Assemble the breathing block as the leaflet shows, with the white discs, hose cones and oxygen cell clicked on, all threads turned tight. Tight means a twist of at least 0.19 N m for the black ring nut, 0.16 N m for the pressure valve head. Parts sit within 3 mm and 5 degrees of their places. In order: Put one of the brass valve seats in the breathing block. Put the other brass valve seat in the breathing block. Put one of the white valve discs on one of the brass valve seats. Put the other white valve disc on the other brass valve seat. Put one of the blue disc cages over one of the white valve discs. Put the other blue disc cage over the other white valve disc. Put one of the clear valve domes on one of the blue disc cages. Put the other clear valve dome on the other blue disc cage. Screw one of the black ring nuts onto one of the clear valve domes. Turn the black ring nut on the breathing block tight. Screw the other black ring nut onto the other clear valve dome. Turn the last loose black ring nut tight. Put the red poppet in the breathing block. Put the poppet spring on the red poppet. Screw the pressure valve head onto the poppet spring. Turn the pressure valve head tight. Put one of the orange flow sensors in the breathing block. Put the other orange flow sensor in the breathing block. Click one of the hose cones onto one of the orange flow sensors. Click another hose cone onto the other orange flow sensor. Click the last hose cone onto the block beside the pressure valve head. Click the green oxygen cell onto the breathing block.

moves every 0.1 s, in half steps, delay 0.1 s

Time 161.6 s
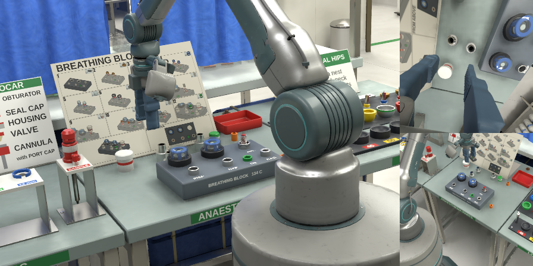C519 R453641649501600500544500410056e500524583

R434538499
R461544499
R481548499
R496538499
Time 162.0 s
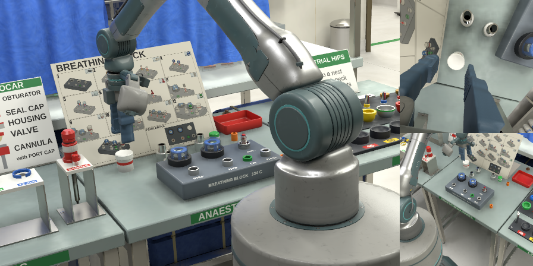C519 R438650649501600500544500410056e490533586

R501524498
R503508500
hold
R503498500
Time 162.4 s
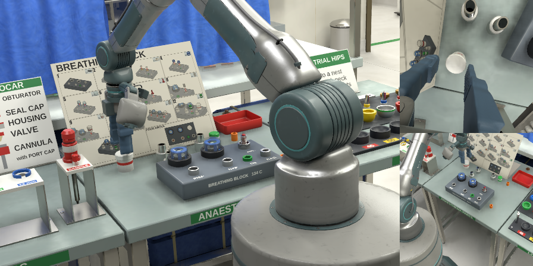C519 R438656649500600500544500410056e489536588

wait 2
R503502500
R503506500
R503514500
R501518498
